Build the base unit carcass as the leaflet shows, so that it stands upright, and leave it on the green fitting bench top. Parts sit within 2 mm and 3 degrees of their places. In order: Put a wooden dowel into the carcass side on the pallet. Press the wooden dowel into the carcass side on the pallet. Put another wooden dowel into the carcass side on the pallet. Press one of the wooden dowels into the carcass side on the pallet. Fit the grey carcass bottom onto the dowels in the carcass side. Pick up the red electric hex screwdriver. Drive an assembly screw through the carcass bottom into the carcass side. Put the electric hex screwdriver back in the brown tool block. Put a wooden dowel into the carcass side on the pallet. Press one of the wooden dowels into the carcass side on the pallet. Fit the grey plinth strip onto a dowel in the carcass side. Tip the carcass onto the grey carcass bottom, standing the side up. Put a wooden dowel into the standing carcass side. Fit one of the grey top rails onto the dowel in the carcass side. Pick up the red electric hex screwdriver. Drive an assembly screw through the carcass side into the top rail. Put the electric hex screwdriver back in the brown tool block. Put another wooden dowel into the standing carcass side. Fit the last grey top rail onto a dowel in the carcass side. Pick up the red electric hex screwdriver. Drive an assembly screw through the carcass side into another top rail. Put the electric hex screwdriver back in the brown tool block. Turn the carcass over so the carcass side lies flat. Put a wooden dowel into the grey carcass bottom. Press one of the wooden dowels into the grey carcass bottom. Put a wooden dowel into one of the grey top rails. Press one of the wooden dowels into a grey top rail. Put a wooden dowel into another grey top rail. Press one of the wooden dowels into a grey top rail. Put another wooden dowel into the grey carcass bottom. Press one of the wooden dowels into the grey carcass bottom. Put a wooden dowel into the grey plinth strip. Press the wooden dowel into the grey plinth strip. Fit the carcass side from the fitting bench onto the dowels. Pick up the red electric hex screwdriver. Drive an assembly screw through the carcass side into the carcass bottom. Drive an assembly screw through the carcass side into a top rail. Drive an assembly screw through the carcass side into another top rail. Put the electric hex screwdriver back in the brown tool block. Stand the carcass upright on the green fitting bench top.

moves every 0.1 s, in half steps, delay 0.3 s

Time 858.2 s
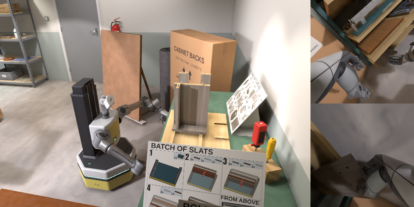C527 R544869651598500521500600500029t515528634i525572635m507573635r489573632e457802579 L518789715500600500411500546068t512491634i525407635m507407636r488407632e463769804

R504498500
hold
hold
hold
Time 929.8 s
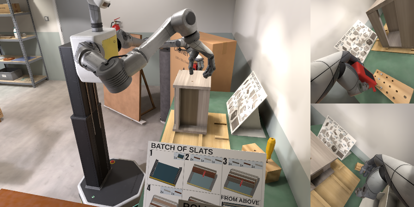C527 R544575480483598504598517496044t514521634i525580635m507581636r489581631e458561440 L573632654502600500432501574035t514475634i526425636m507423636r489437629e481593717

L496498499t498451477r500497501
Lt498451477r500506498
L496498499t498451477
Lt498451477r500503499
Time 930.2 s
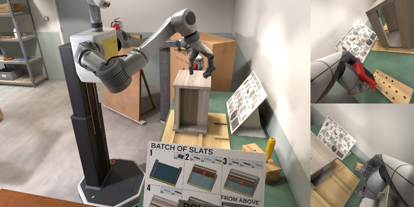C527 R544575480483598504598517496044t514521634i525580635m507581636r489581631e458561440 L573632654502600500432501574035t514475634i526425636m507423636r489431631e481593717

Lt498451477r500496501
Lt498451477r500494502
Lt498451477r500497501
Lt498451477r500504499
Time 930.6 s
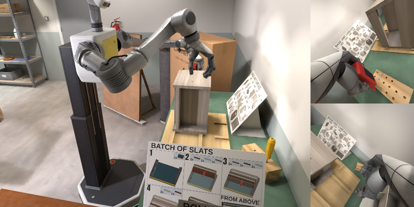C527 R544575480483598504598517496044t514521634i525580635m507581636r489581631e458561440 L572632653502600500432501574035t514475634i526425636m507423636r489435630e480593717

Lt498451477
L497496501t498451477r500502499
Lt498451477r500495501
L496498499t498451477
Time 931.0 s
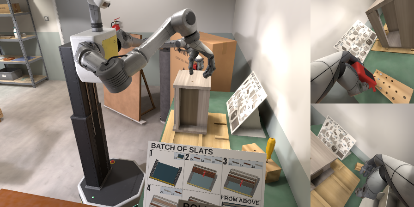C527 R544575480483598504598517496044t514521634i525580635m507581636r489581631e458561440 L572632653502600500432501574035t514475634i526425636m507423636r489436630e480593717

L496500499t498451477r500501500
L496502499t498451477r500506499
L498500499t498451477
L498500499t498451477m499520492r500498501
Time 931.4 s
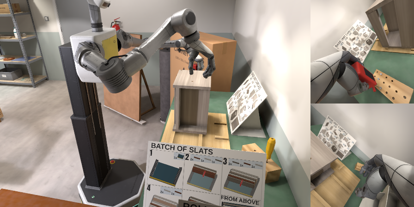C527 R544575480483598504598517496044t514521634i525580635m507581636r489581631e458561440 L572633654502600500432501574035t514475634i526425636m507423636r489432630e480593717

L496502499t498451477r500493502
Lt498451477
Lt498451477
L497502501t498451477r500504499
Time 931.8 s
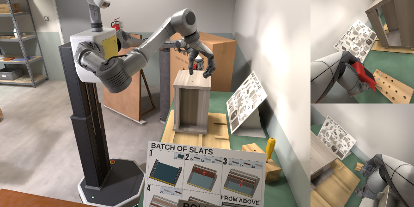C527 R544575480483598504598517496044t514521634i525580635m507581636r489581631e458561440 L573633653502600500432501574035t514475634i526425636m508423636r489434631e480594717

Lt498451477r500506498
L497500501t498451477r500504499
L497498501t499451477r500497501
L497496501t499451477r500495501
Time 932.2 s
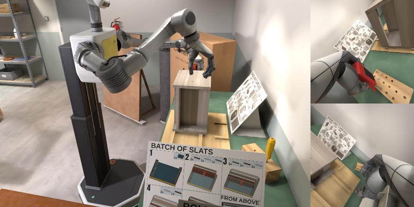C527 R544575480483598504598517496044t514521634i525580635m507581636r489581631e458561440 L572633653502600500432501574035t514475634i527425636m508423636r489434630e480594717

Lt499451477
L496494499t499451477r500502499
Lt499451477r500507498
Lt499451477
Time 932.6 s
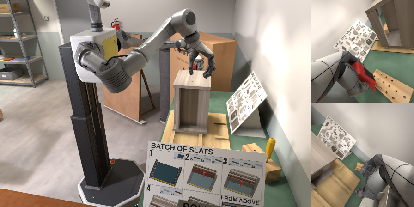C527 R544575480483598504598517496044t514521634i525580635m507581636r489581631e458561440 L573633654502600500432501574035t514475634i527425636m508423636r489431631e480594717

Lt499451477r500501500
Lt499451477r500494502
Lt499451477
L498494499t499451477
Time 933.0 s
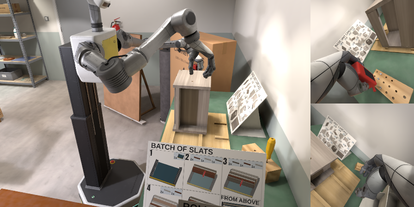C527 R544575480483598504598517496044t514521634i525580635m507581636r489581631e458561440 L572633654501600500432501574035t514475634i527425636m508423636r489437629e480593717

L498492499t499451477r500502499
L498490499t499451477r500505498
L496488499t499451477
L496488499t499451477r500502500
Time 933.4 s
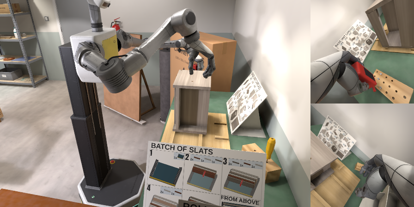C527 R544575480483598504598517496044t514521634i525580635m507581636r489581631e458561440 L573632654501600500432501574035t514475634i527425636m508423636r489431631e480593717

L496486499t499451477r500499501
L498484499t499451477r500497501
L498484499t499451477r500495501
L496482499t499451477i496530488
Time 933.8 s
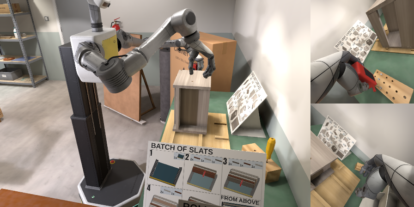C527 R544575480483598504598517496044t514521634i525580635m507581636r489581631e458561440 L572631654502600500432501574035t514475634i527425636m508423636r489435630e481592717

L496484499t500451477r500502499
Lt500451477r500507498
Lt500450477i493528489
Lt500450477r500501500
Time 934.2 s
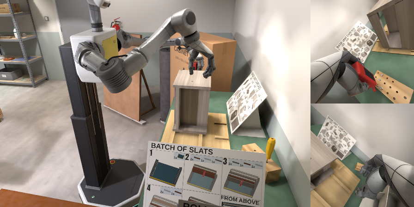C527 R544575480483598504598517496044t514521634i525580635m507581636r489581631e458561440 L573628654502600500432501574035t514475634i529426635m509423636r489431631e481591717

Lt500450477r500493502
L496486500t500451477i496530488r500493502
L496468500t500451477i497531488r500496501
L497454497t500451477r500505498
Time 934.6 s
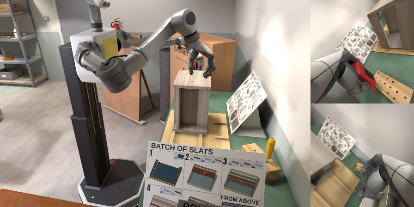C527 R544575480483598504598517496044t514521634i525580635m507581636r489581631e458561440 L573628654502600500432501574035t514475634i525425635m508423636r489435630e481591717

L498448493t500451477r500507498
L499448480t500451477r500505499
L500452457t500451477i497530488r500498501
L502454441t500451477r500493502
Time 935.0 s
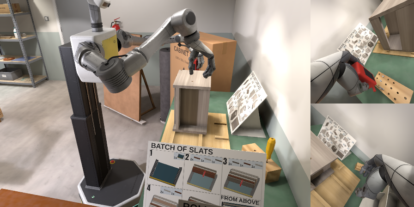C527 R544575480483598504598517496044t514521634i525580635m507581636r489581631e458561440 L573620653502600500432501574035t514475634i525425635m508423635r489436629e482587718

L501454436t500451477
L500458444t500450477i494529489r500499500
L499468459t500450477r500506498
L497480475t501450477r500507498
